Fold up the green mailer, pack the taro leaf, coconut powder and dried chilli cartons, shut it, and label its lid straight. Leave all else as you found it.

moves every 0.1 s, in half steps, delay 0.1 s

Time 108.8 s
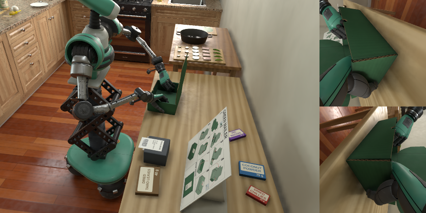C535 R514732567559579486524500597010t514534624i521557624m504561625r488558622l472559609e414694503 L529732629567574496516490598004t514462623i521443624m505443624r488443620l472445608e458667720

R510504498t501504499i499500500 L507504498
hold
Ri500499500
Lr500502499
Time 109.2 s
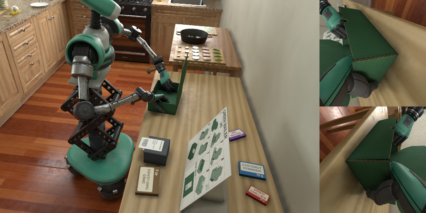C535 R516732567561578486524499597010t516534624i521558625m504561625r488557622l472559609e413694503 L529732629568573496516490598004t514462623i521443624m505443624r488443620l473445608e457667720

R500512500 L501514498500500500500
R500524500 L500524500
R500528500 L500526500
hold
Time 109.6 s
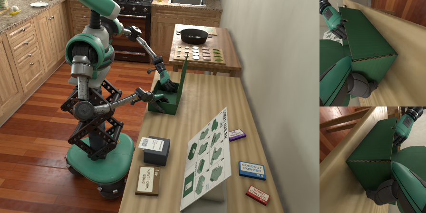C535 R516732567562577486524498597010t515534624i521557624m504561625r488557622l472559609e413694504 L529732629568573496516490598004t514462623i521443624m505443624r488443620l472445608e457667719

Rr500499500 L502526501
hold
hold
hold
R501518498494498485500 L502516501492506494500t506468485i499515494m500508497
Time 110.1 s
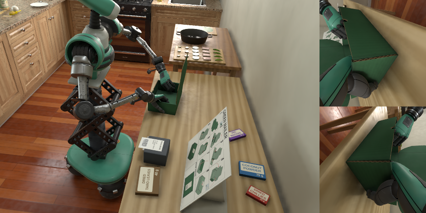C535 R515733567560579486524499597010t514534624i521557624m504561625r488556622l472559609e414694504 L529732629568574496516490598004t513462623i521444624m505443624r488443620l472445608e458667719

R500512497492496475500t502503499i500502500r500501500l500502500 L500508503485508490500t503484494i500507497m500504498r500501500
R498514499494496479500t500498500i500506501m500503500r499506500l500506501 L500508503489506491500t499500500i500499500m500499500r500499500l500499500
R498508499496498489500m500502500r500507500l500506500 L502502504494506495500i500499500m500499500r500499500l500499500
R501472498500498506500t498492500i500510501m500508500r500512500l500509500 L503468503495506509500t499499499i500499500m500499500r500499500
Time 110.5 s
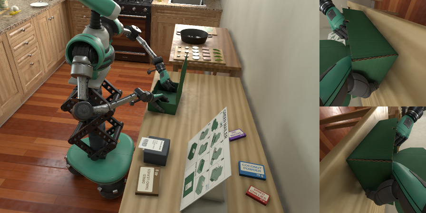C535 R516731567565574485523499597014t516532624i521560625m504562625r487559622l472563609e412694504 L529732628569572492517494598007t514465624i521443624m505443624r488443620l472445608e457666720

R505424497506498518500t499497500i500503500m500502500r500504500l500503500 L506428502496506523500i500499500r500499500
R506390492509500526500t500493500i500507500m500506500r500507500l500507500 L504398495497506531500t499500499i500498500m500498500r500498500l500498500
R501396480509504529500t500498500i500501500m500501500r500501500l500502500e551472486 L497398500497504534500t500500499i500496500m500496500r500496500l499497500
R494434445510514522500t500493500i500507500m500507500r500507500l500507500 L478420526490500531500t501507499i500490501m500490501r500490501l499490500
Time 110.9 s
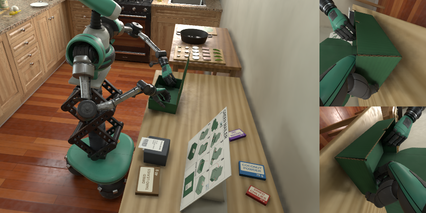C535 R516716566552585488524499597026t515527624i521568625m504567625r488568622l472570609e422688500 L530717629554583490520498598012t513469624i521442624m505442624r488441620l473441609e460657721

R488474412510526513500t500498500i500501500m500502500r500502500l500502500 L459444557480494527500t502502499i500494501m500495501r500495501l500493500
R484496395509532508500t500493500i500506500m500507500r500507500l500507500 L445464577473490522500t503506500i500491501m500492501r500491501l500486499
R484502392508532506500t500498500i500502500m500502500r500502500l500502500 L439476585472490518500t501503500i500495500m499497500r500496501
R485504391508532506500t500493500i500507500m500507500r500507500l500507500e440462472 L438482589470488517500t501505501i500494500m499494500r500494500l500492500
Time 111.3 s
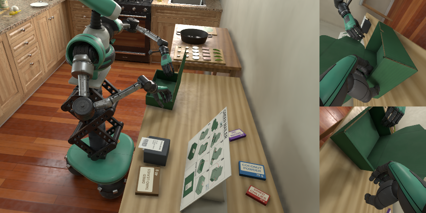C535 R514710550542590486539496592034t515523624i521571625m504571625r488572622l472574609e415682493 L522707639540590482515513598024t514473623i521434625m505434625r488434621l473432609e450652729

R488504390508532506500t500498500i500502500m500501500r500501500l500501500e443470483 L441484589470488517500i500498500m500497500r500498500l500499501
R488506390508534506500t500493500i500507500m500506500r500506500l500506500e448478490 L441484589472488518500i500498500m500497500r500497500
R487504392506532508500t501498500i500502500m500501500r500501500l500501500e454488498 L442482584472488518500t500502500m500498500l500500501
R488506409505528507500t501493500i500507500m500507500r500507500l500507500e468500504 L449486572477488515500t500501500e435460505
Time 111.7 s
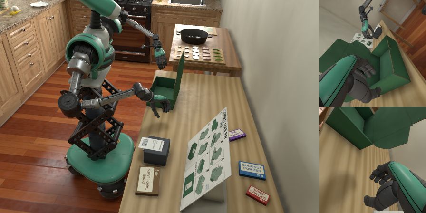C535 R510711523533593483563492577047t514516624i521578626m504578625r487578622l472580610e400675489 L507703660531588465502536593035t515478624i521428625m504429625r487428621l473425609e426637736

R492504425505522504500t500492500i500508500m500509500r500509500l500508500e478502505 L461488561481490513500e443484502
R493506434505520504500t500497500i500503500m500504500r500504500l501504500 L465490554482492511500i500499500m500499500r500499500e442510501
R491504424503524505500t500497500i500502500m500502500r500502499l500501500 L458488562480492512500t500501500e432524497
R488502406505528507500t500498500m500501500l500503499 L448486577476490513500e423534492
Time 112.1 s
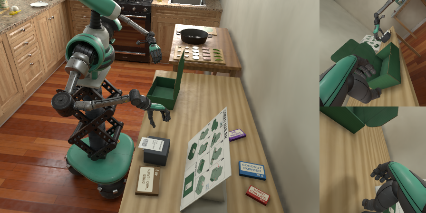C535 R508712506526595482575492565059t515510624i521584626m504584625r487585622l473587610e396675490 L498700673526585454491549587037t515479624i521428625m504427625r487427621l473424610e412637736

R486504393508532506500t500494500i500506500m500506500r500506500l500503499 L439488585473488516500i500499500m500499500r500499500l500499500e418542485
R487502389508532506500i500504500m500505500r500504500l500505498 L438486586472488518500e422540481
R487508389508532506500t500496500i500505500m500504500r500505500l500503499 L454492563480492514500e450534484
R488504390508534506500t500496500i500504500m500502500r500502500 L481496529491496508500
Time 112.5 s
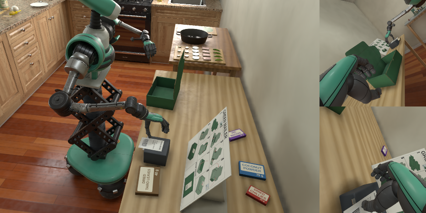C535 R505713483518597482589492546069t515505624i521588626m504589625r487589622l473590608e394675490 L485697690522577440477563574038t515480624i521426625m504426625r487426621l473424610e396645733

R488506390508534506500t500495500i500506500m500505500r500506500l500503499
R489504389508532506500t500493500i500507500l500504499 L500500500
R487504389506532508500t500495500i500504500m500505500r500506500
R487504389506534508500t500494500i500505500m500502500r500504500l500503499
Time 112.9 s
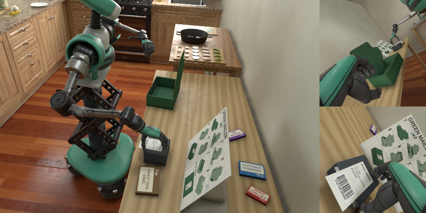C535 R502714460509599485597495522081t515499624i521595626m504594625r487594622l472595607e398673489 L484696691521576439475564572039t515480624i521426625m504426625r487426621l473423610e395645733

R488504390508534506500t500496500i500504500m500506500r500506500l500504498
R488504390508532506500t500492499i500509499m500511500r500508500l500508496
R490502418505524504500t500493499r500507500
R495500462r500506500
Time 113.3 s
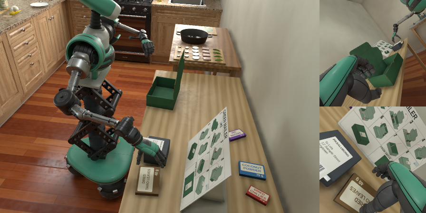C535 R499715439501599490600499500092t515493624i521601625m504600626r487601622l472599605e404669486 L484696692521577439475564572039t515480624i521426625m504426625r487426621l473423610e395645733

hold
hold
hold
hold
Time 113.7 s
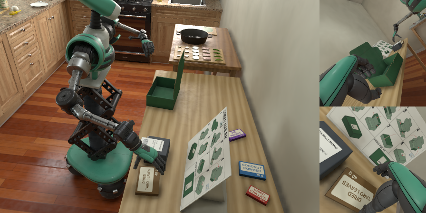C535 R498715434500600490600499495096t515488623i521605624m504606625r487607622l472604602e405667485 L484696692521577439475564573039t515480624i521426625m504426625r487426621l473423610e395645733

hold
R499498502 L499498502
R497496500
hold
hold
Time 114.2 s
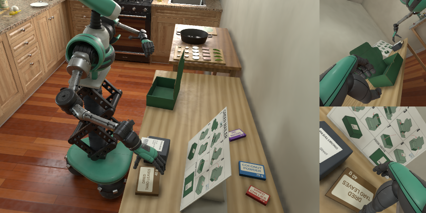C535 R498715434500600490600499496096t515488623i521605624m504606625r487607622l472604602e405667485 L484696692521577439475564573039t515480624i521426625m504426625r487426621l473423610e395645732

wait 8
R499500502
hold
hold
hold
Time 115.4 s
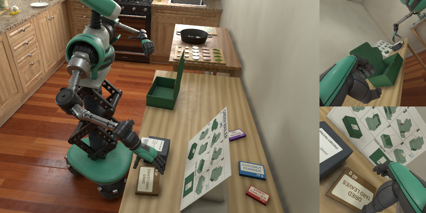C535 R498715434500600490600499496096t515488623i521605624m504606625r487607622l472604602e405668485 L484696692521577439475564573039t515480624i521426625m504426625r487426621l473423610e395645732

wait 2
Rt500499500i500502500m500501500
Rt500493497i500509496m500505497r500502499l500501500
Rt500485492i500517490m500513492r500509495l499505497
Rt501480487i500521485m500518488r500513492l499509494
Rt501483487m500518487r500520485l498517486
Rt500489491i500511490m500513490l498516484
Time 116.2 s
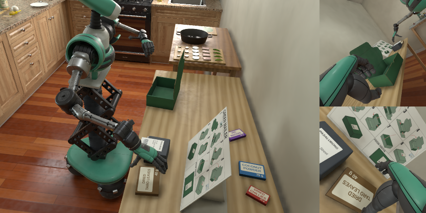C535 R498715434500600490600499496096t516468611i521625613m504623614r487620614l471613596e405668485 L484696692521577439475564573039t515480624i521426625m504426625r487426621l473423610e395645732

Rt498495495i500505494
Rt497498498r500505496l499506493
Rl500502498
R503518500t501505504i500492507m500494505r500495505l501497504
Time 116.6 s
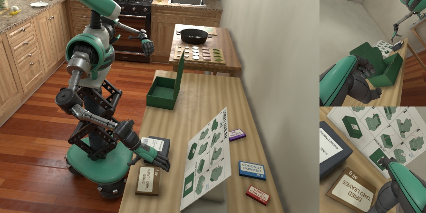C535 R498715434500600490600499496096t513464607i521630607m504630609r487630605l469625584e405668485 L484696692521577439475564573039t515480624i521426625m504426625r487426621l473423610e395645732

R503552500500502500500t502511508i500488510m500488509r500488510l502491510
R503576500t502508507i500499501m500499500r500494505l501496505
R503584500t501512507i499495502m500497501r500495503l501496504
R503570500t500498500i500496503m500497503r500497502l501498502
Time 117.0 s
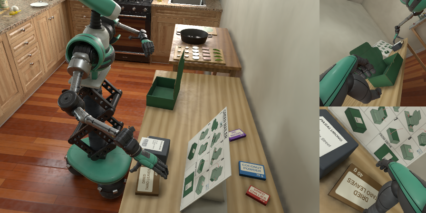C535 R498729434500600490600499495096t515474615i521624612m504625612r487622612l471619591e408673488 L484696692521577439475564573039t515480624i521426625m504426625r487426621l473423610e395645732

R500550500t500499499i500495504m500496504l501497503
R500532500t500498499i500497503m500496504
R500526500
R500522500t500502501
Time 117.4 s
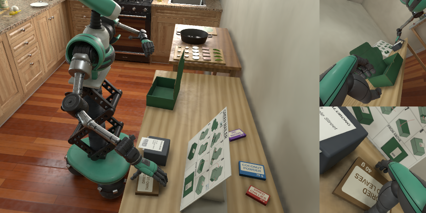C535 R498737434500600490600499495096t515473615i521618617m504620617r487619614l472616594e410676489 L484696692521577439475564573039t515480624i521426625m504426625r487426621l473423610e395645732

R500512500t500505502i500496502m500497501
Rt500515506i500491503m500494502
Rt501519507i500489504m501492502
Rt501515506i500492503m501494502
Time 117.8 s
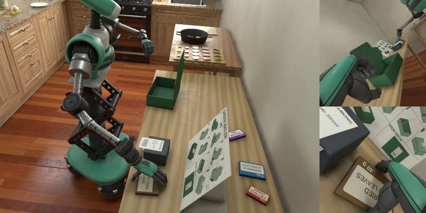C535 R499737434501599490600499495096t514478616i521614618m503617618r487619614l472616594e410676490 L484696692521576439475564572039t515480624i521426625m504426625r487426621l473423610e395645733

R497506500t501509504i500496502
R497496500t501506503i500498501m500499501 L501498496
R498492499t501504502m500501500
R501496498t501498499i500503498m500503499r500501499l500501499
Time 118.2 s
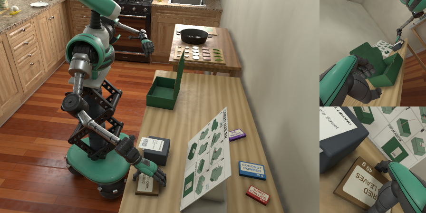C535 R498736434500599490600500495096t515484619i521611620m504614619r487619614l472616594e410676489 L484696691521577439475564573039t515480624i521426625m504426625r487426621l473423610e395645732

Rt500497500i500501501m500498503r500495503l500495504
R499498502t500499501m500498503
R499496502t500501502m500497503r500496503l500495504
R500496500i500495503m500495503r500496503l500494504
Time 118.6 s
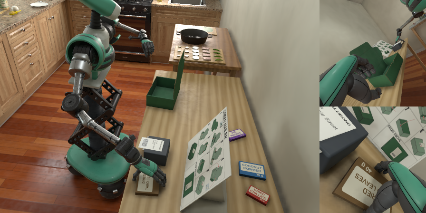C535 R498736434500599490600499495096t515482620i521613620m504613622r487614617l473609599e409676489 L484696692521577439475564573039t515480624i521426625m504426625r487426621l473423610e395645732

R500496500t500505503i500494503m500495503r500496503l500492505
R500494500t500506503i500494503m500495503r500495503
R500494500i500495503m500495502r500494503l499496503
R500494500t500502501m500494501r500494502l499495502
